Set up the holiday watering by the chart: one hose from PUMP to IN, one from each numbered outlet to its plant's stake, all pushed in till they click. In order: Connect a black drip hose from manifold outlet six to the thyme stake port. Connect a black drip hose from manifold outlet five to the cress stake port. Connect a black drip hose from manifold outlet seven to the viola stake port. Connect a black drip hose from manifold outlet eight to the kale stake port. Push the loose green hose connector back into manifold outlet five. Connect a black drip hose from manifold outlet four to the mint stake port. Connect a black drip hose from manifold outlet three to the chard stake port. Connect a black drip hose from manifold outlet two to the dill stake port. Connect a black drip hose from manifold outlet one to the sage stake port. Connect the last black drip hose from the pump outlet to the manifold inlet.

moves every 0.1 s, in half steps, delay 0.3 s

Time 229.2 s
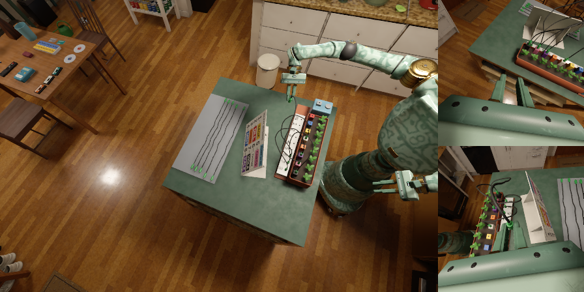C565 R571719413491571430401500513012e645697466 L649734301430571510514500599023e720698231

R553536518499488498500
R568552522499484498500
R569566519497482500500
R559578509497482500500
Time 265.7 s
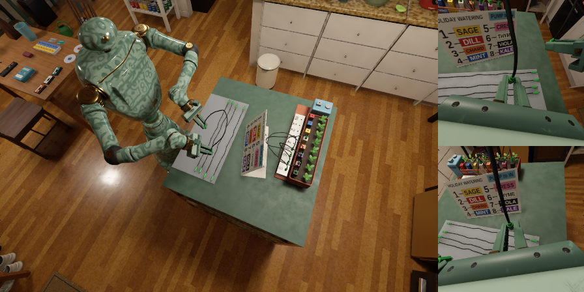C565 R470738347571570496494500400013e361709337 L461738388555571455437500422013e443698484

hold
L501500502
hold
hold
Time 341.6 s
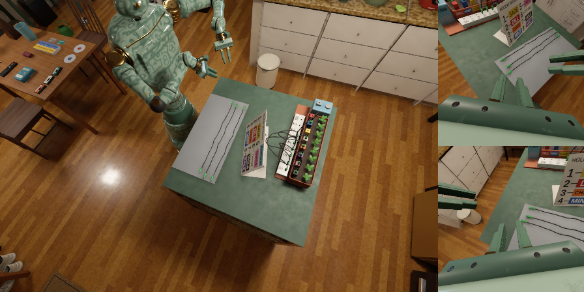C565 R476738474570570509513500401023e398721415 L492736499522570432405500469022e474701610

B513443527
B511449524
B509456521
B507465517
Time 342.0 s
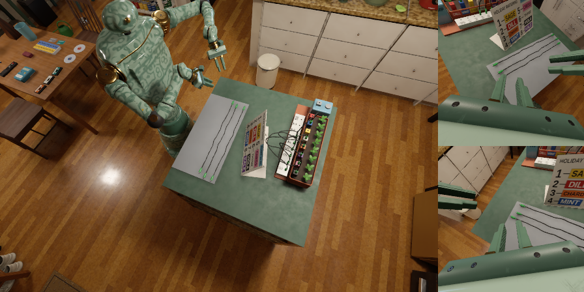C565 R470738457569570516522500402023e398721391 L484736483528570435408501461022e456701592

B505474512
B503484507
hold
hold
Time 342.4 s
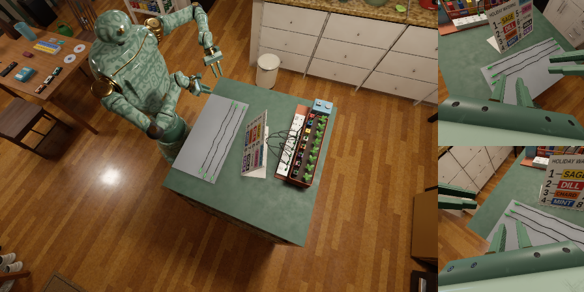C565 R468738446568570520528500404023e399721375 L480736473532570437411501455022e445701579

hold
hold
hold
B501499500
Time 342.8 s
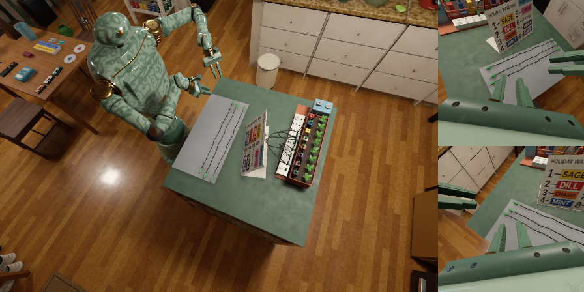C565 R467738444568570520528500404023e399721372 L479736472533570437411500455022e443701576

B504496501
B509492502
B512490503
B511491502
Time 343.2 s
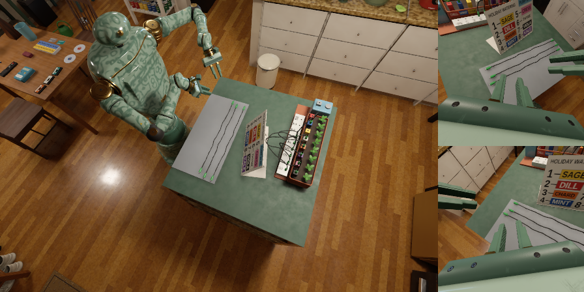C565 R468738444568570520528500404023e400721371 L479736472533570437411500455022e443701576

hold
hold
hold
hold
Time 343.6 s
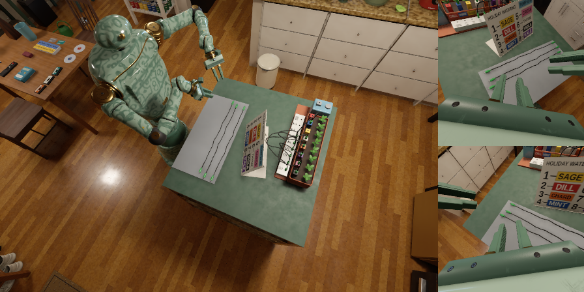C565 R470739440568570521529500404023e403721367 L482737467533570437411500454022e444701572

hold
hold
hold
R497500500
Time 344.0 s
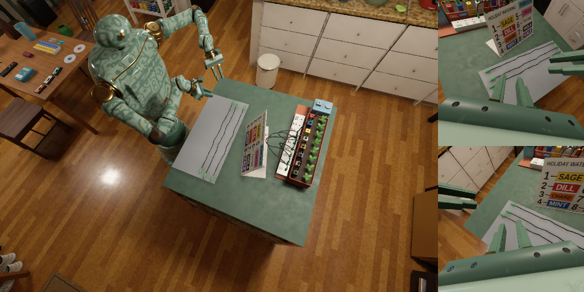C565 R470738440568570520529500404023e403721367 L482736467533570437411500454022e444701572

R495508486495496506500 L500508500507504500500
R491516467489492513500 L504518499517508500500
R483530440481488521500 L509532498530512500500
R478542419471484529500 L511542502541516502500
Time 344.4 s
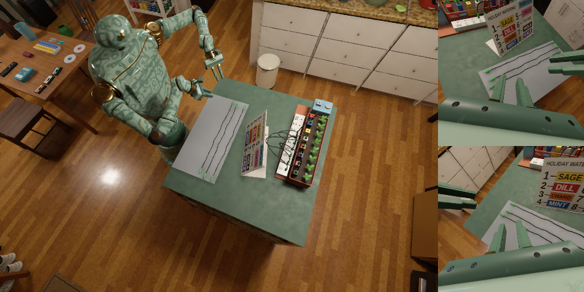C565 R470739440568571520529500404023e403721366 L482737467533571437411501454022e445701571

R473550406468480534500 L512550503548520502500
R471550400466478538500 L514552505550522501500
R469550396465478540500 L514552505550522501500
R467550395464480539500 L514550505551520502500
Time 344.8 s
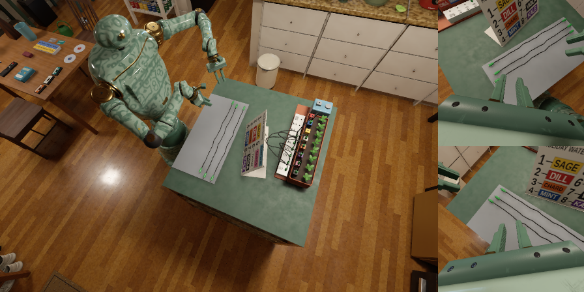C565 R466746426553584514539490409023e400717360 L484744467526584453407509465022e450702565

R469548394464478539500e492486486 L516550505553520501500
R470546395464478539500 L516548505553522501500
R471546392464478539500 L516546505553522501500
R471546392464478539500 L516546505552520499500
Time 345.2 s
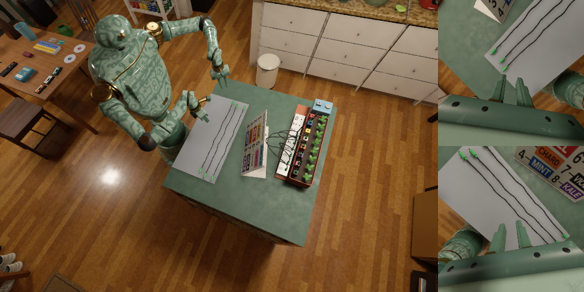C565 R460756404527596498557482420023e397711354 L487755469519597483403517485022e459703551

R469544394464478539500 L516546505552520499500
R472542394464478539500 L516546505550522501500
R472540394463478537500 L516544505550522501500
R473540396463478537500 L516544505550522501500
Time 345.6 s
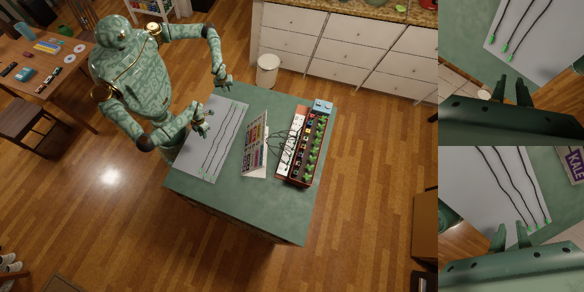C565 R454766382501597476574483435023e396709352 L491765470518597517402517507022e465703533

R474542397464478536500 L517544503550520501500
R478544402468480534500 L517546503547520500500
R482550424475484526500 L513550501537516500500
R488552449480488517500 L507554502524512499500
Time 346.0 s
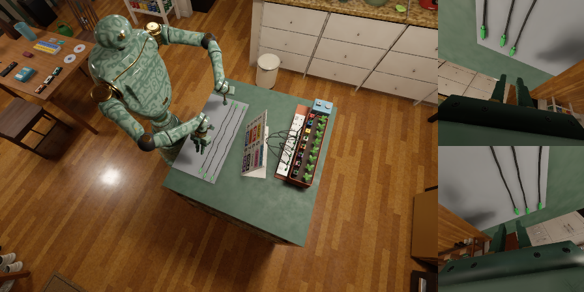C565 R448774360481585451586491451023e397710353 L495775471522585548404509528022e466706514

R494544475489492508500 L502548503512506499500
R500532493 L500536503
R500518500 L498520501
R498508501 L499508498
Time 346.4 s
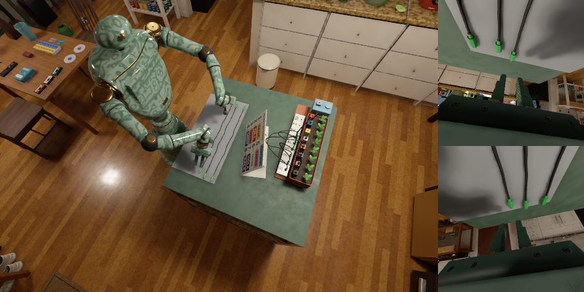C565 R445785345472572436592500460023e397718357 L498785471527571565408500539022e461715498

hold
L498502501500500500500
R500500500
hold
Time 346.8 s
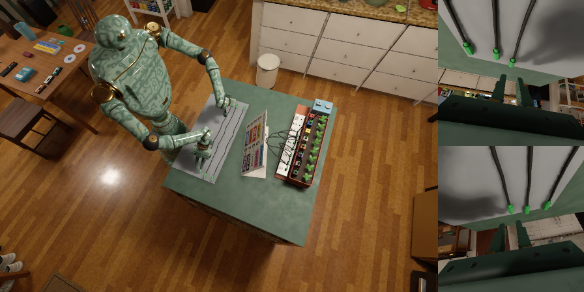C565 R445788345472571435592500461023e397721359 L498789471527571565408500539022e459718496

hold
hold
R500508497498500501500 L502508503
R502518493498502501500 L505520504
R504530492 L506530505502500499500
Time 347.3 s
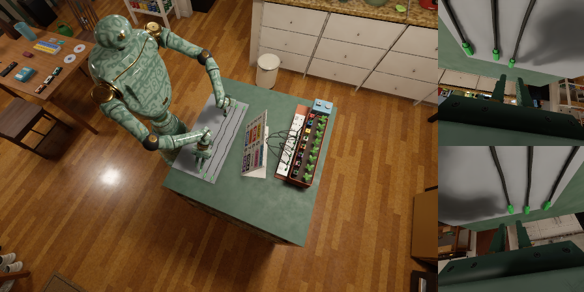C565 R445788345473571435592500461023e397721359 L498789471527571565408500539022e459719496

R504538492500502500500 L506536505
R502536493 L502534503
R500530497 L501528502
R501518502 L499518498
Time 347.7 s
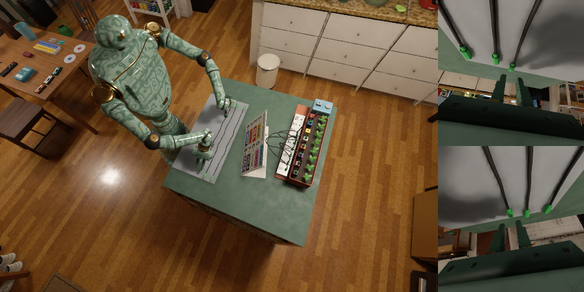C565 R445792343471570435592500460023e398723361 L499793472527571565408500539022e457721494

R500510503 L499510498
R498504501 L498504501
hold
hold
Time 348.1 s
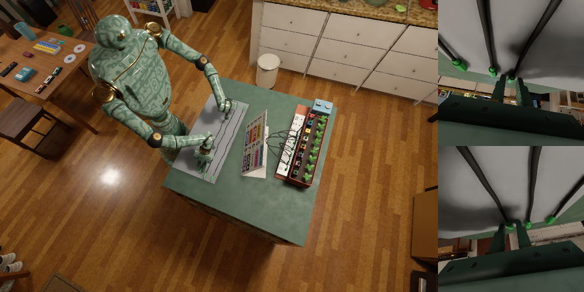C565 R446799343471570435591501459023e399727365 L500799472527570566408500539022e454725492

R498504501501500502478 L498502501500500500478
hold
hold
hold
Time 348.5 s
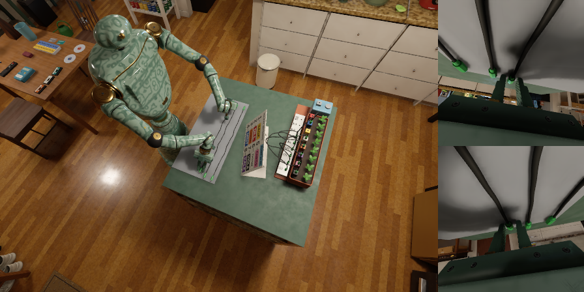C565 R446799343471570435591500459023e399727366 L499800472528570565408501539022e454725491

hold
hold
R497490502 L500488500
R498472504 L499470498
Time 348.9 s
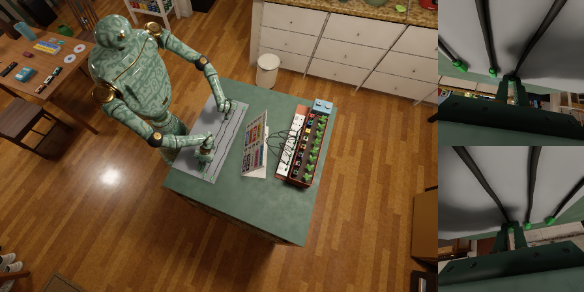C565 R446799343471570435591500459013e399727366 L499800472528570565408501539012e454725492

R500442503 L498440497
R499422506500502500500 L495420494498500501500
R502416509504506495500 L495414486493496500500
R505422514507510490500 L495420476486490498500
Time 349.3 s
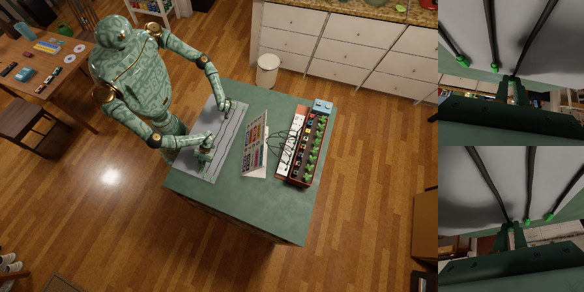C565 R446795343471570435591501460013e399726364 L499796472528570565408501539012e456724493

R509434518513514481500 L493436463475482493500
R511448525519520471500 L489450451464476492500
R512458531524524465500 L487458445457472489500
R512462533527526463500 L487462442455470489500
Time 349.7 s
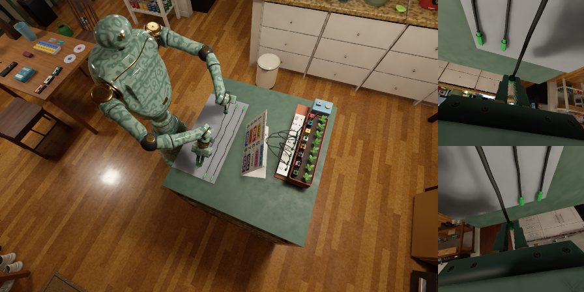C565 R447779346473575439590496456013e397717357 L498779468527575561406505535012e461713498

R515462534529526461500 L489464441453472490500
R515462534528526460500 L491462440453472490500
R516462533526526461500 L491462440453472490500e507480520
R516462533529526461500 L491462440453472490500e507480522
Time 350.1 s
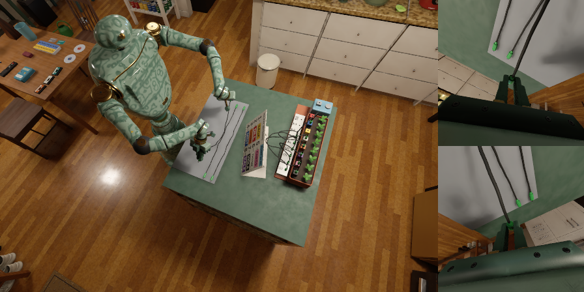C565 R449770352486589457578483440013e392710349 L496770456523589540403520512012e464706501

R516462533529526461500 L491460440452472488500e505488521
R516460533528526460500 L491460440453472490500
R518458531526526461500 L492458439453472490500
R518458531526524461500 L492458439453472490500
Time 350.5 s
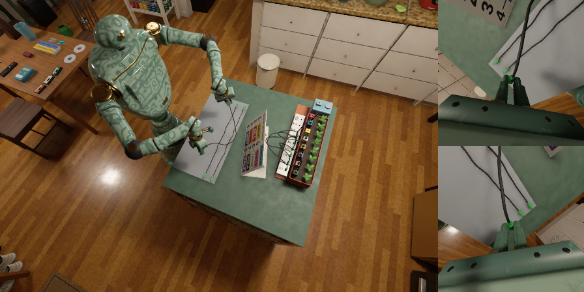C565 R453762359507597476559477423013e385708343 L494762443525596513405527483012e465702506

R517458530528524460500 L493458440453472487500
R517456530528524460500 L492456442453472487500
R517454530528524460500 L492456442452472488500
R519454529526524461500 L495454442453472490500
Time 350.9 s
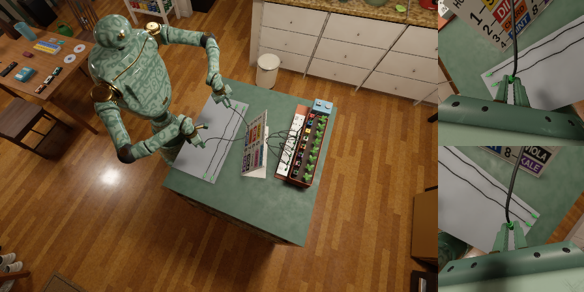C565 R457754365532594491537479410013e377708338 L493754430533593487414524455012e466701509

R517456527527524463500 L494456445455474489500
R513460525524522465500 L495460449460476490500
R510468520518516474500 L496468461468482491500
R507478512511510482500 L497478475478488494500
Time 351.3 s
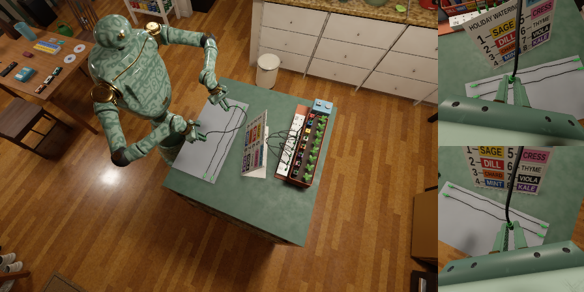C565 R461744371557582500515490402013e369711335 L492744418546582465428512432012e466703509

R505488506507506490500 L497488490488494497500
hold
hold
L500500500
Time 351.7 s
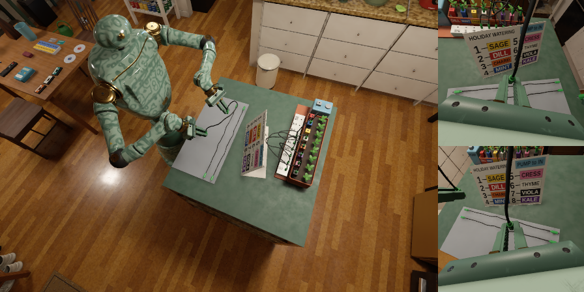C565 R463738374571571502503500400013e365713335 L491738410555571455437500422012e465705507

hold
hold
hold
hold
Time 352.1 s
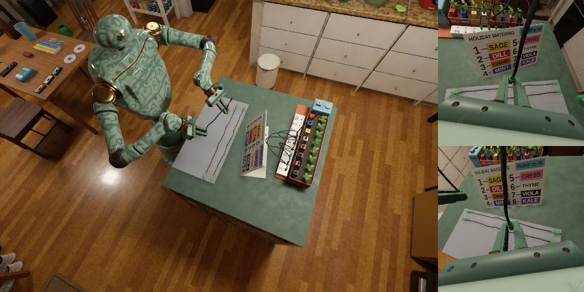C565 R463738375571570502503501400013e365714335 L491738410555570455437500422012e465705507

hold
hold
hold
hold
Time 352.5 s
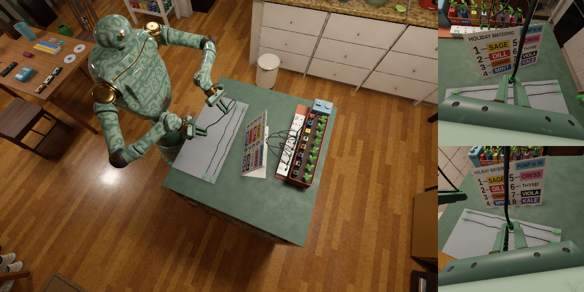C565 R463738375571570502503501400013e365714335 L491738410555570455437500422012e465705507

hold
hold
B500501499
B499506497
B498513494
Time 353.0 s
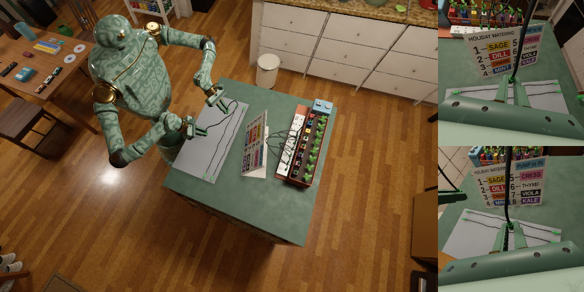C565 R463738375571570502503501400013e365714335 L491738410555570455437500422012e465705507

B496520491
B495526489
B494532486
B494537483
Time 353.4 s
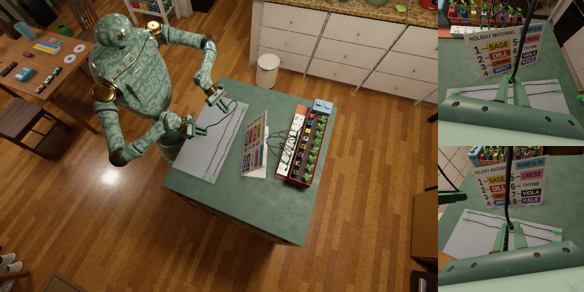C565 R463739376571570502501501400013e364714337 L491738411555570454436500423012e466705508

B493543481
B492548479
B491551477
B491554476
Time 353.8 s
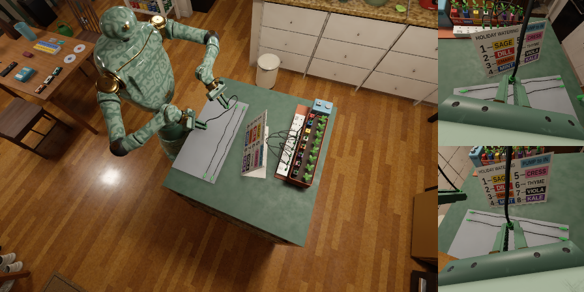C565 R462738386571570498497501400013e362714350 L492738420553570452433500426012e470705517

B491556475
B491557474
B490558474
B490558474
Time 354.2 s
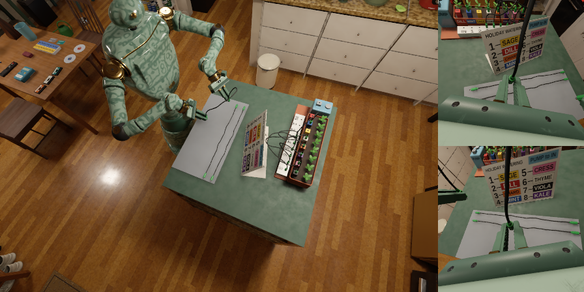C565 R462738401571570494490501400013e360714371 L494738433549570449428500431012e479705530

B491556475
B491554476
B491551478
B492547479
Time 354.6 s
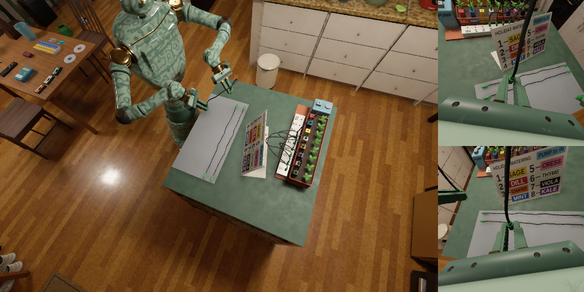C565 R463738417570570488483501402013e358714395 L497738446545570445423500437012e489705545

B493542481
B493538483
B494532486
B496526488
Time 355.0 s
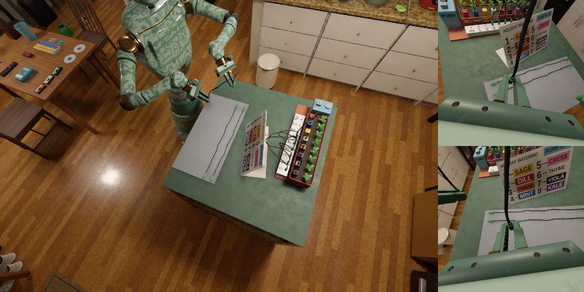C565 R465738431569570483476501403013e359714416 L501738458541570442419500442012e500705557

B497519491
B498512495
B499506498
B498504495
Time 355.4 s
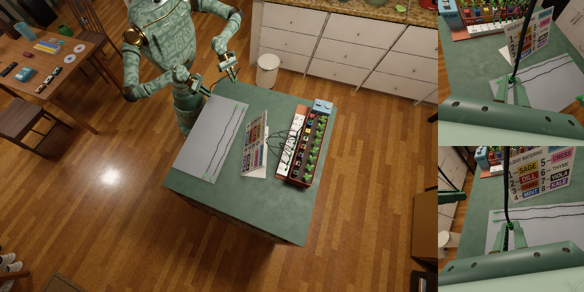C565 R466738439568570481472501404013e360714430 L503738465539570440416500445012e507705564

B496507486
B495513475
B493519465
B490524455
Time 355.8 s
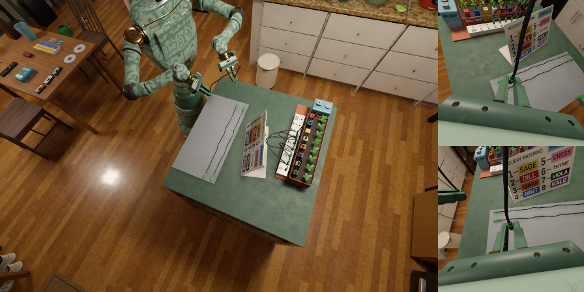C565 R466739440568570480471501404013e360714433 L503738465538570440416500446012e509705566

B488529445
B487534437
B486538430
B485540425
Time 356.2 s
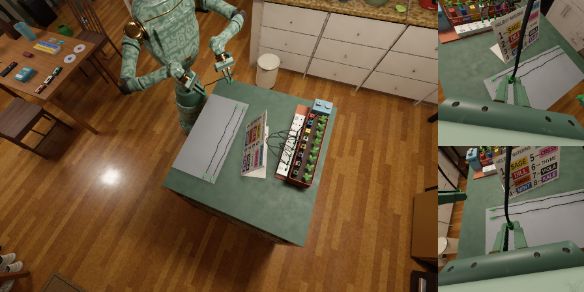C565 R455739442565570472460501408013e351714445 L495738462531570436410500456012e511705562

B484543421
B484544419
B484545418
B484544419
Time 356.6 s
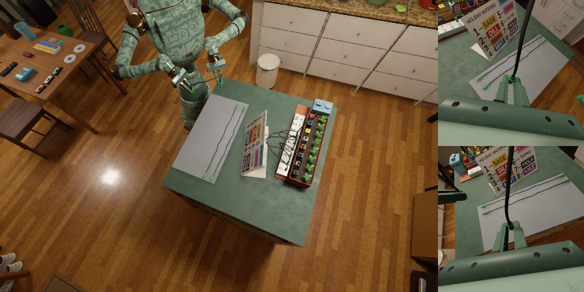C565 R436738448558570459442501419013e335714471 L479738459517570431403500476012e516705554

B484543421
B485541425
B486538430
B487534437
